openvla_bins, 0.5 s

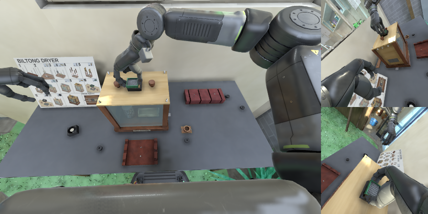R -116 -98 453, 3 53 85, -100 4 1, 43, tips 14 16 124, 25 73 126, 6 74 125, -10 43 56, -22 42 51. L -460 -47 431, 16 43 89, -78 60 -15, 40, tips 15 -19 124, 24 -74 126, 6 -74 125, -10 -40 66, -22 -39 60. Base. Head -2 54. Camera 616, 0 -55 -84

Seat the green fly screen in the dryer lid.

130 128 129 128 126 125 74 128 128 128 128 128 128 128 128 128 128 128 128 128 128 128 128 128 128 128 128 128 105 128 128 128 128 128 128 128 128 128 128 128 128 128 128 128 128 128 128 128 128
